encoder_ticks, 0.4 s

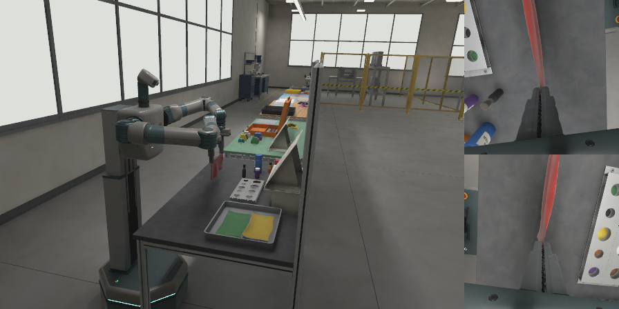R joints 88 -3 -86 107 -94 96 22, 430 148 186, 6 0 -100, 100 -3 6, 2. L joints 110 72 -111 134 -90 83 -31, 437 365 186, 6 0 -100, -100 3 -6, 2. Torso joints 737. Base. Camera 980 -1752 832, -21 93 -29, 97 22 3
3049,2010,1070,3266,975,3135,2294,2,3299,2868,789,3573,1024,2995,1700,2,737,0,0,2048

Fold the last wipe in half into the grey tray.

3053,2154,1073,3396,974,3143,2279,1,3290,2700,795,3596,1014,2944,1888,1,736,0,0,2048
